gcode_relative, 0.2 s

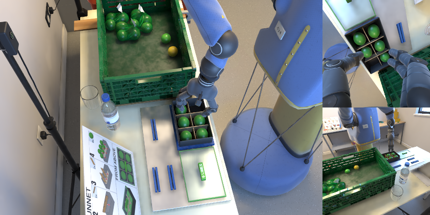R 541 45 151, 16 -8 -98, 75 -64 18, 68, tips 0 -46 177, 15 44 178, -15 45 178. Camera 881 712 1250, -17 -54 -83, -94 34 -3

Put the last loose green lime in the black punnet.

G91 G1 X-4.0 Y-34.0 Z30.0 A1.7 B-0.3 C-3.6 S68.4
